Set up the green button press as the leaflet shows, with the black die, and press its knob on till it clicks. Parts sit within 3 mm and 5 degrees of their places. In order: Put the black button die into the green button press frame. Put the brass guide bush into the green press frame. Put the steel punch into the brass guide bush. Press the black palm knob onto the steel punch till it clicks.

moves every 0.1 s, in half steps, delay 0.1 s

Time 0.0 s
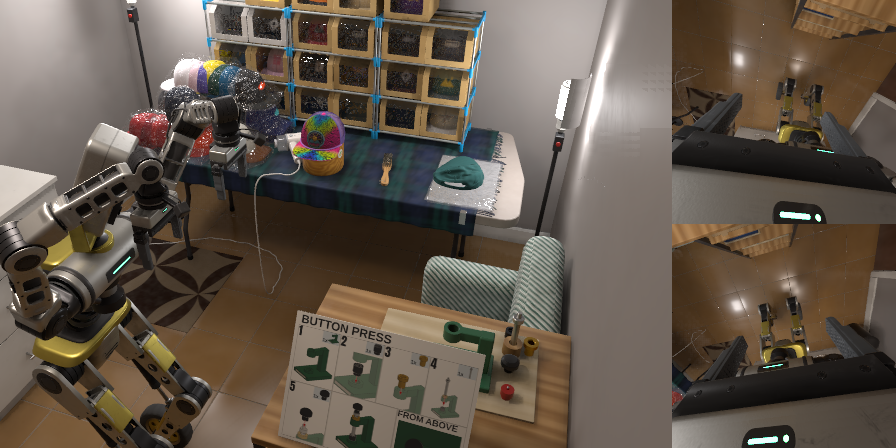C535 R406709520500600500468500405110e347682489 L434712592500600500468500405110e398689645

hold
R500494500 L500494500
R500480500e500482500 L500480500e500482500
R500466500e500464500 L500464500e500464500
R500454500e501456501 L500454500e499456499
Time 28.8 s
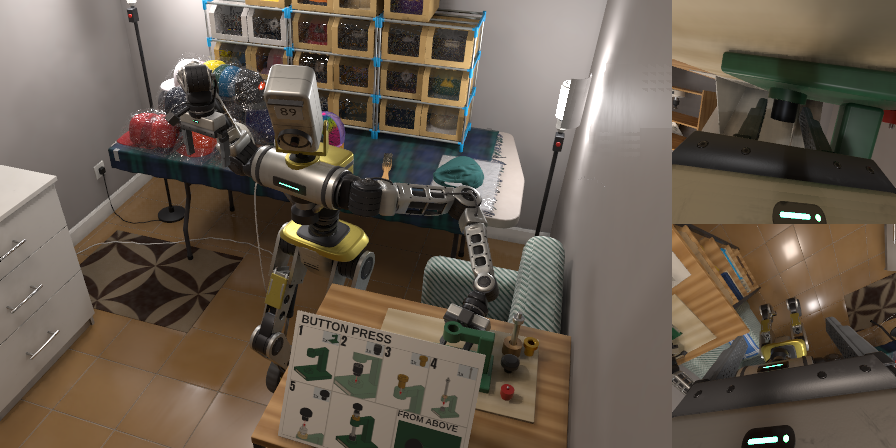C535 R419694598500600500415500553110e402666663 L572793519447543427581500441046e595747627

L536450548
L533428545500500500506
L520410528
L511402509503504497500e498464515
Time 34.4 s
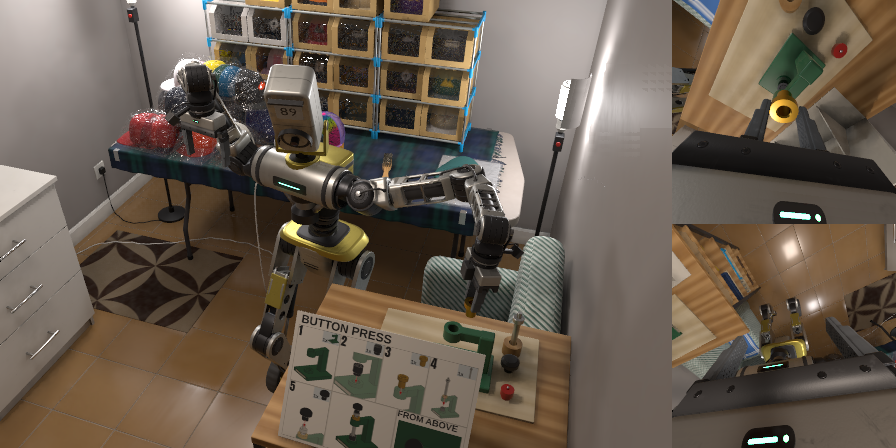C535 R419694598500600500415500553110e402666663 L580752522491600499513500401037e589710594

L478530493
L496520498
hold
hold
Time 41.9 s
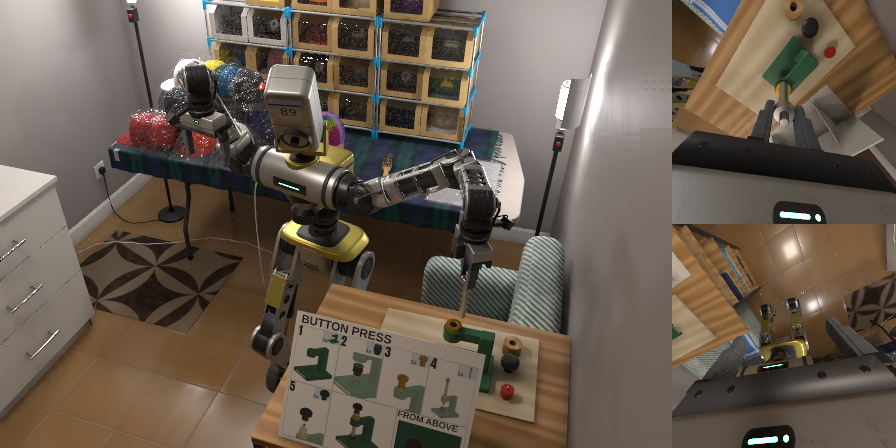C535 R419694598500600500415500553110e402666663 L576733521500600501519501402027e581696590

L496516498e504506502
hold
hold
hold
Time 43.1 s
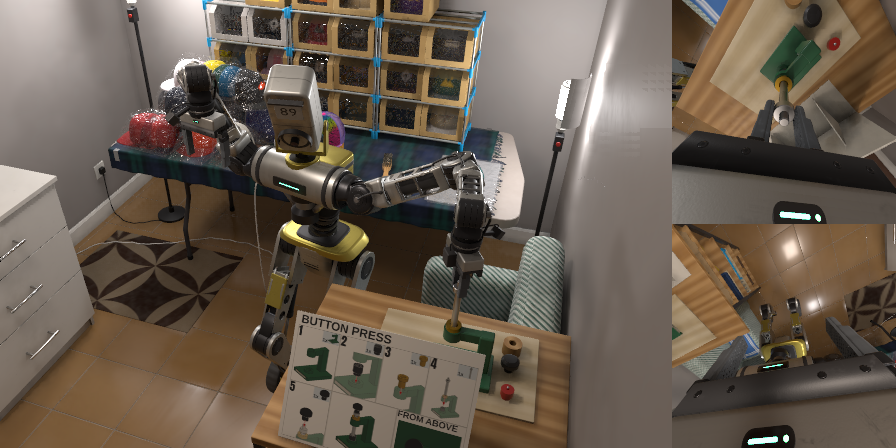C535 R419694598500600500415500553110e402666663 L573739520500600500519500402027e582699591

L500552500
L500560500
L500564500
L499560501
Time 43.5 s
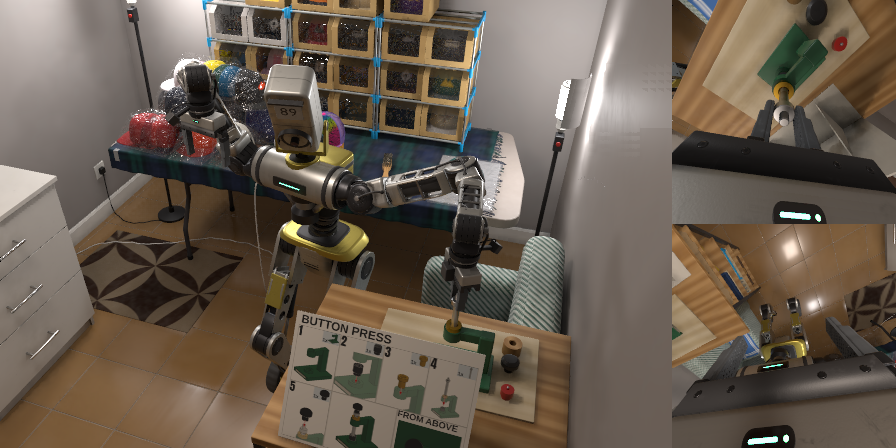C535 R419694598500600500415500553110e402666663 L573751520500600499519499402027e585703591

L499544501
L500526500
L500516500
L500512500
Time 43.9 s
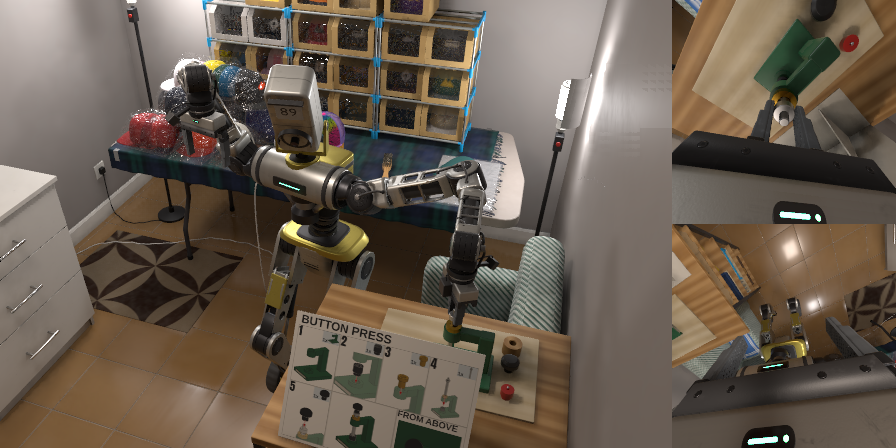C535 R419694598500600500415500553110e402666663 L573761520500600499519499402027e586706592

L501508501
L500506503
L499502501
L500500500
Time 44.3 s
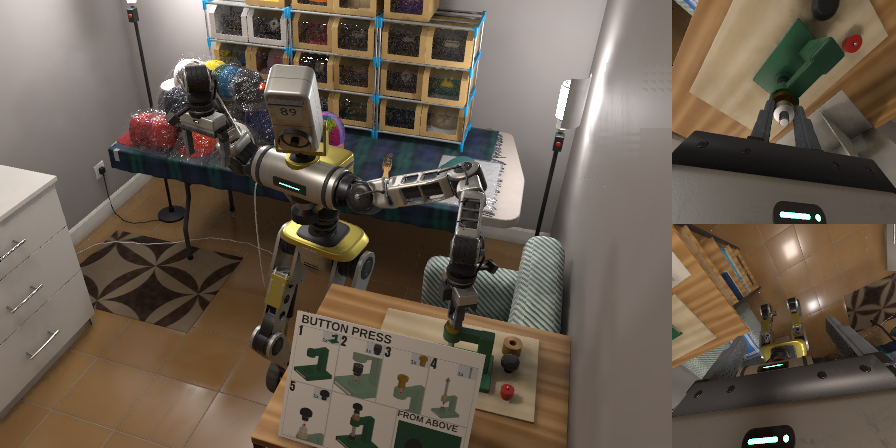C535 R419694598500600500415500553110e402666663 L573764520500600499519499402027e587706592

hold
hold
L500502500500500500515
hold
L500500500
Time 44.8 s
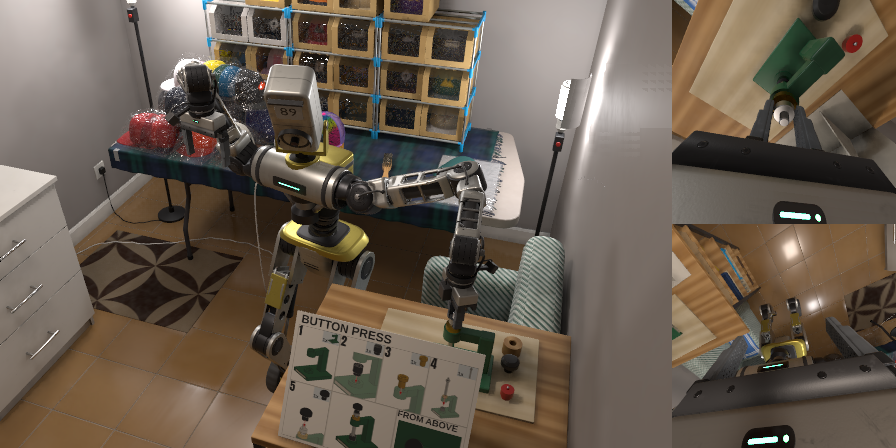C535 R419694598500600500415500553110e402666663 L573764520500600499519499402042e587706592

hold
L500486500
L500464500
L513460499500496503500
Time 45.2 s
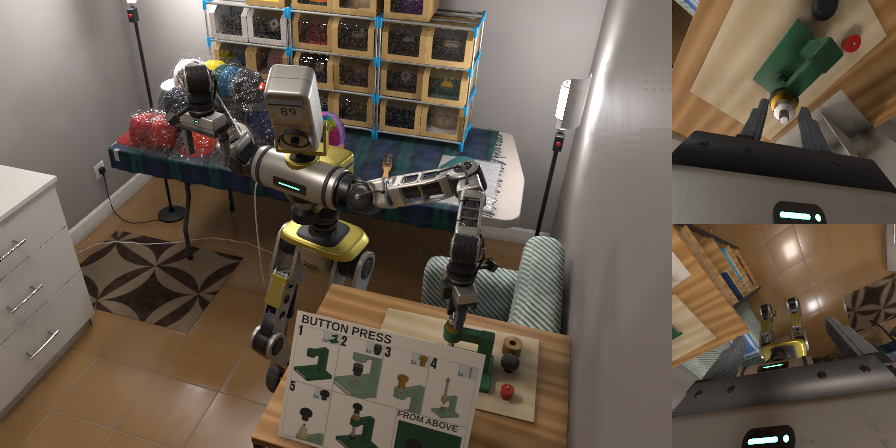C535 R419694598500600500415500553110e402666663 L573761520500600499519499402042e587706592

L538472498497490511500
L561496496495484518518
L575520496496480522500
L581534494495480524500
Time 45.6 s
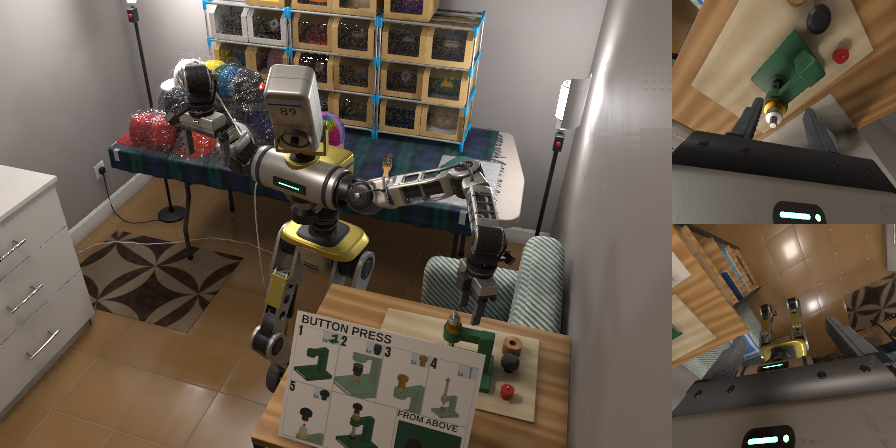C535 R419694598500600500415500553110e402666663 L585758520488599496530500405060e588708594

L582536493492478524500
L578536494490478522500
L575540494491480519500
L567548493491482517500
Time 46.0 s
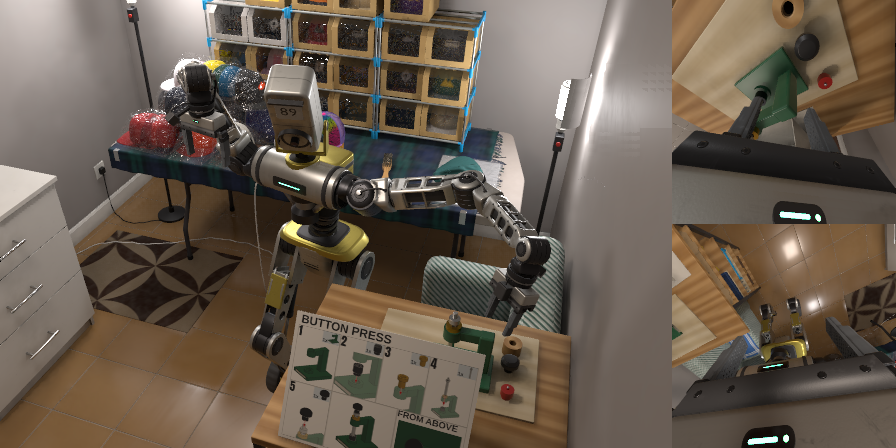C535 R419694598500600500415500553110e402666663 L601766518473596488543500410060e590714593

L551556494492486512500
L533562497495492507500
L516564499
L504558499500498500500
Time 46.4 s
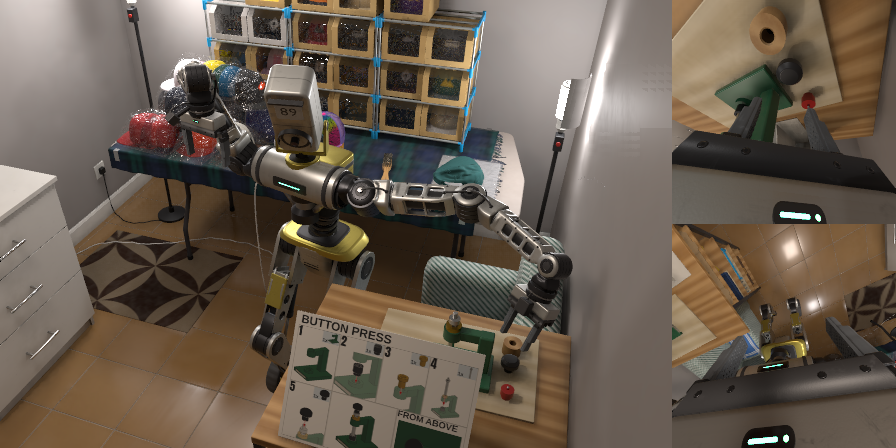C535 R419694598500600500415500553110e402666663 L611779517466592480551500414060e591722589

L500544500
L500526500
L500510500
hold
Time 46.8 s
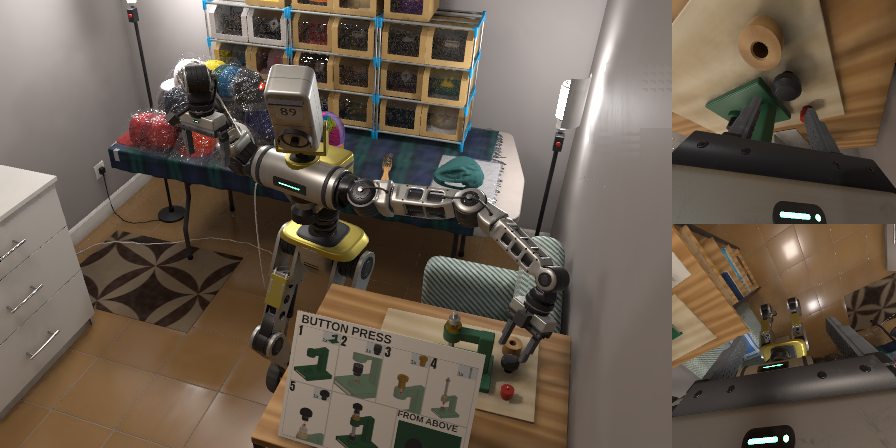C535 R419694598500600500415500553110e402666663 L611787517467592480552500414060e591725588

hold
L500518500
L500538500
L501542499
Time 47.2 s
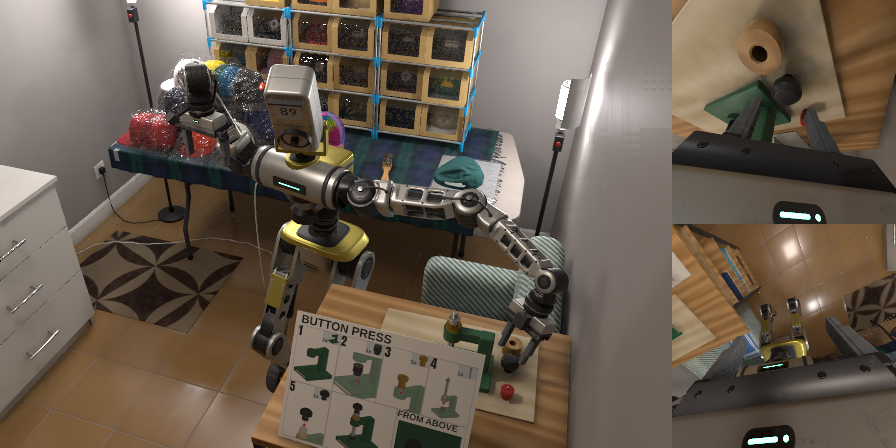C535 R419694598500600500415500553110e402666663 L611790517467592480552500414060e591726588

L501538501497500500500
L500526500
L500512500500500500460
L500506500501500499460
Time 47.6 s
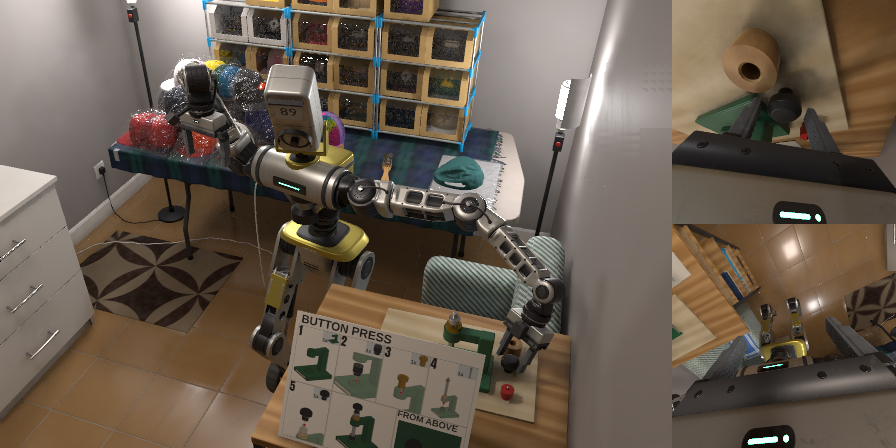C535 R419694598500600500415500553110e402666663 L611797517466592479552499414058e591728587

L500504500500500500460
L500504500500500500490
L500504500501500499490
L500504500501500499490
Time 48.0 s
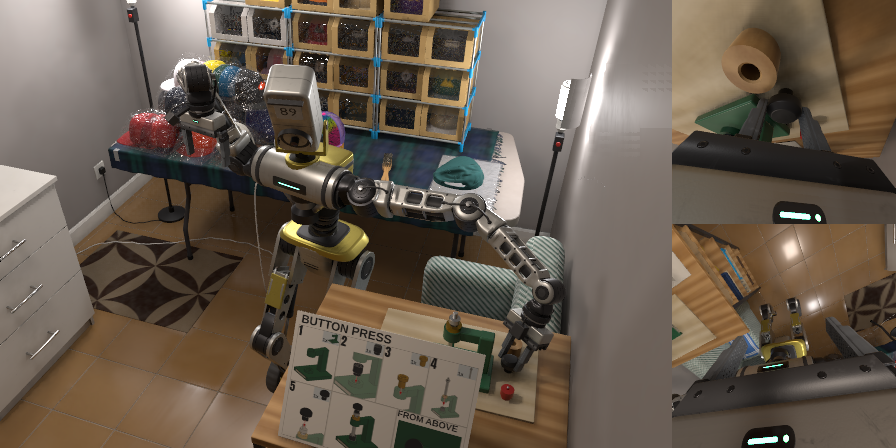C535 R419694598500600500415500553110e402666663 L611797517467592479552499414045e591728587

hold
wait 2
L500476500
L500446500
L501416501
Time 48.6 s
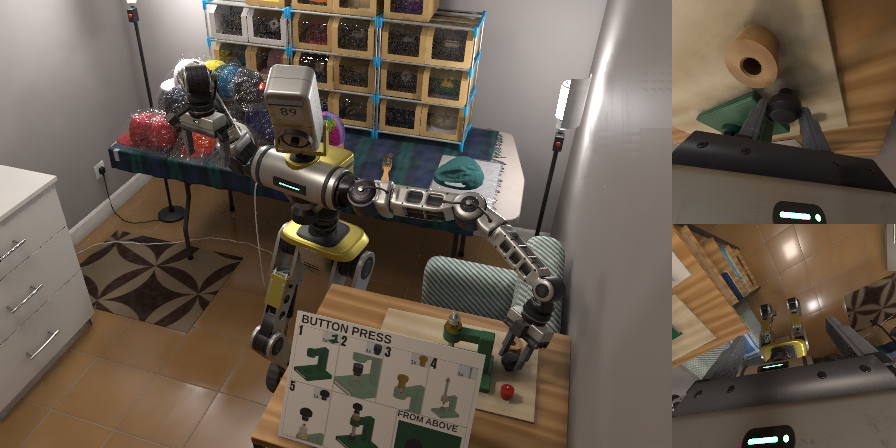C535 R419694598500600500415500553110e402666663 L611793517467592480552500414045e591728587

L499400501
L494394500
L487396501e495466507
L473400503e497462508
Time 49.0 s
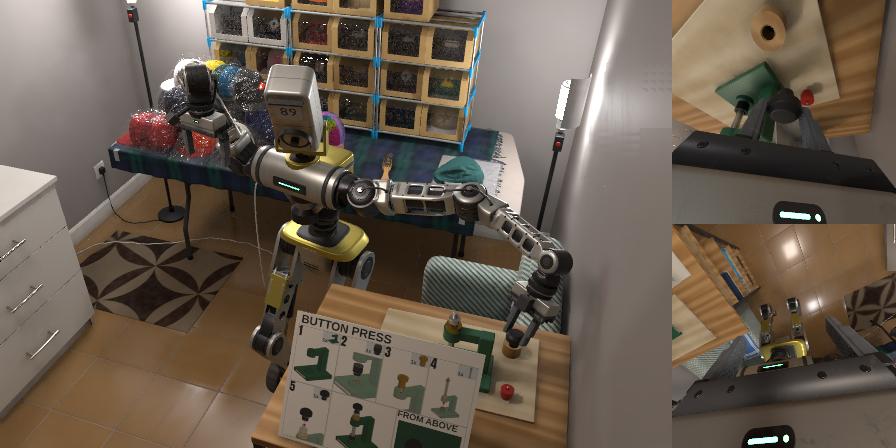C535 R419694598500600500415500553110e402666663 L610771517467592480552500414045e591722590

L456406502e498462515
L438420503e499462528
L420436505e498462534
L406454507e498468534
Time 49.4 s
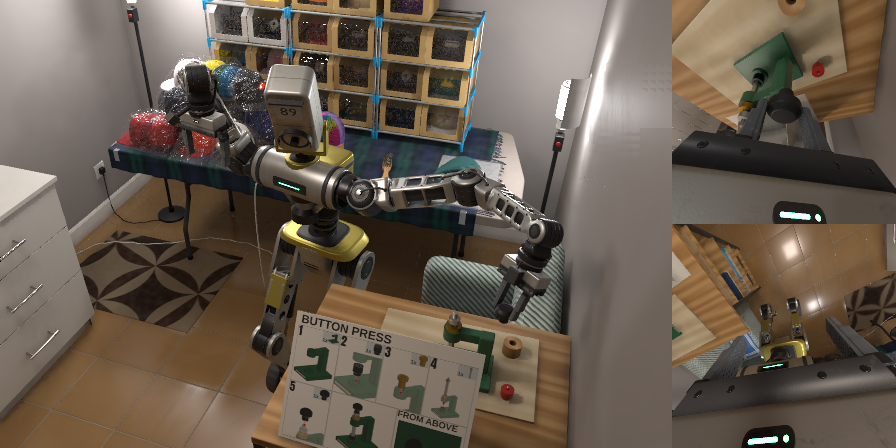C535 R419694598500600500415500553110e402666663 L599752518468592480552500414045e590713594

L401466507500502503500e497474532
L405474505
L416482506
L445502504
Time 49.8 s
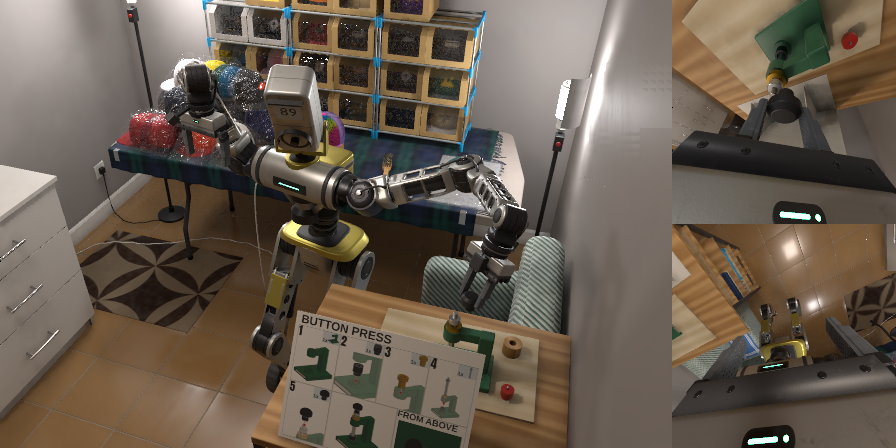C535 R419694598500600500415500553110e402666663 L578745520467592480551500414045e590707601

L474520502
L493518498
hold
L500500500
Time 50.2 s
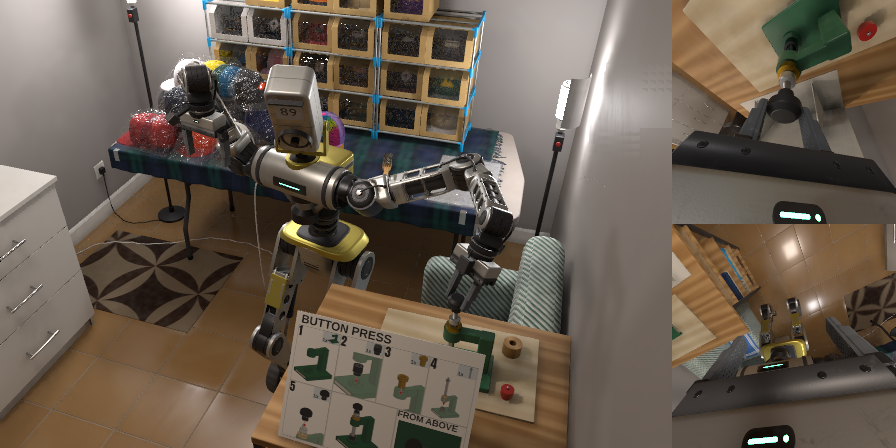C535 R419694598500600500415500553110e402667663 L573747520466592480551500414045e590706602

hold
hold
L501504501500498500500
L501508501
L501508499
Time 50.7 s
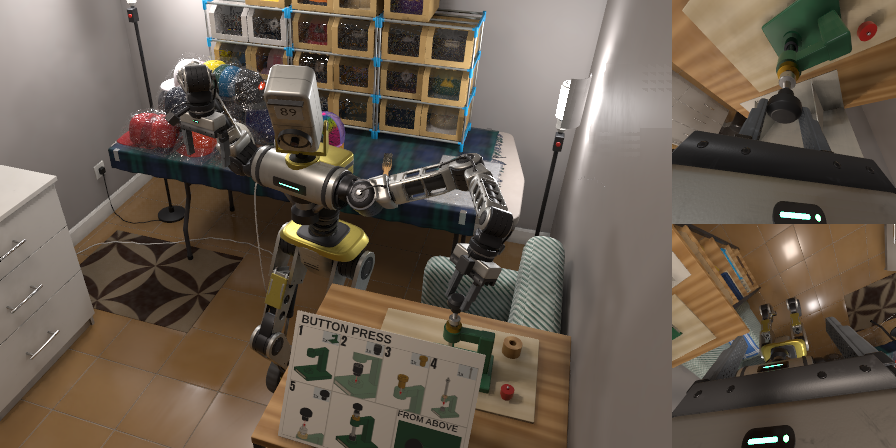C535 R419694598500600500415500553110e402667663 L573748520466592480552500414045e590706603

L501508499
L500510500
L500510500
L500510500
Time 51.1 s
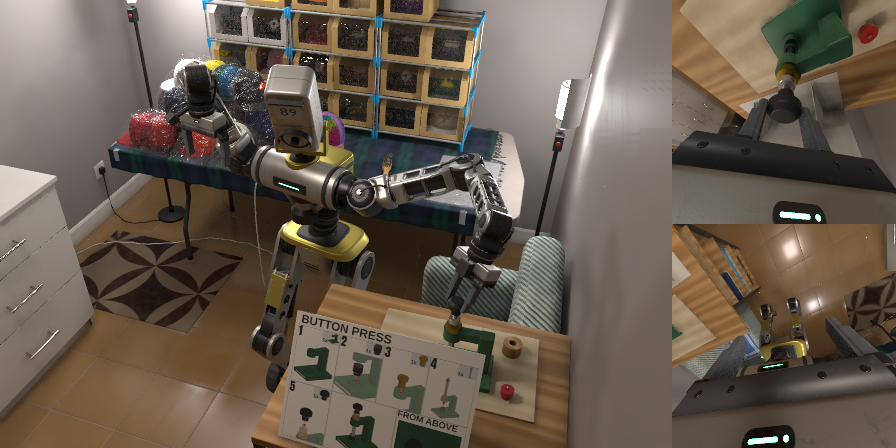C535 R419694598500600500415500553110e402667663 L573750520466592480552500414045e590707603

L500510500
L500508500
L500508500
L500510500
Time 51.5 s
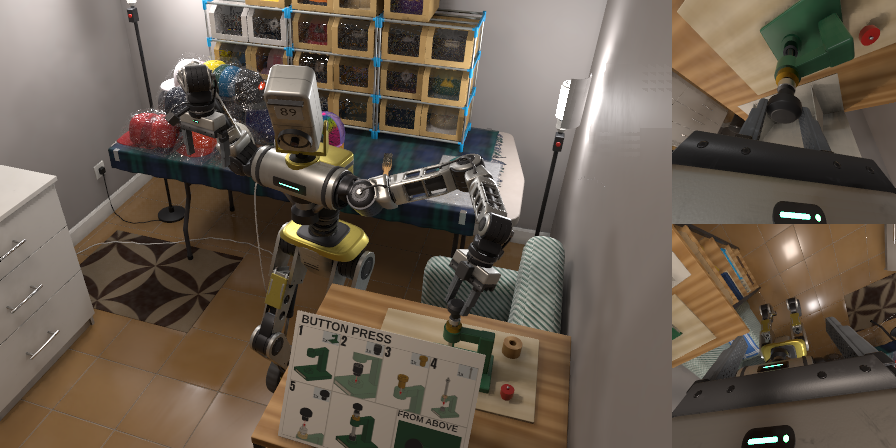C535 R419694598500600500415500553110e402667663 L573752520466592480552500414045e590707603

L500510500
L500510500
L500512500
L499516499
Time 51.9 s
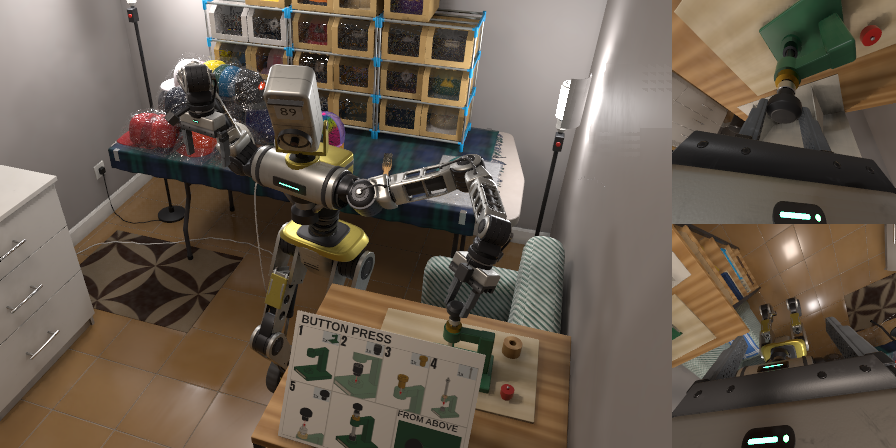C535 R419694598500600500415500553110e402666663 L573753520466592479552500414045e591708603

L499520499
L499524499
L499528499
hold
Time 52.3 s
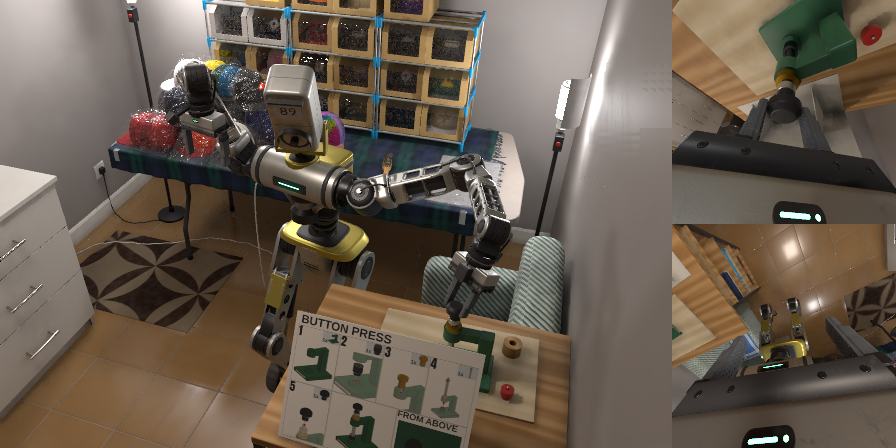C535 R419694599500600500415500553110e402666663 L572753520466592478552499415045e591708603

hold
hold
L500516500
L501508501
L501504501
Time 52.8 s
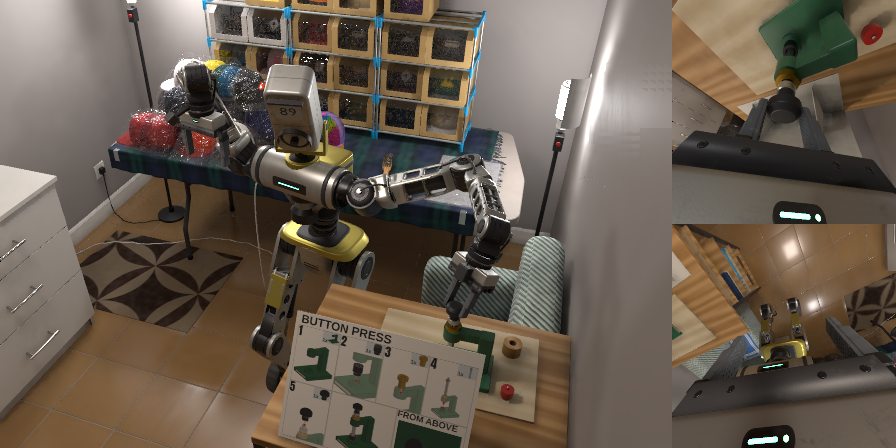C535 R419694598500600500415500553110e402667663 L572753520466592478552499415045e591708604

L500502503503500497516
hold
L500500500
hold
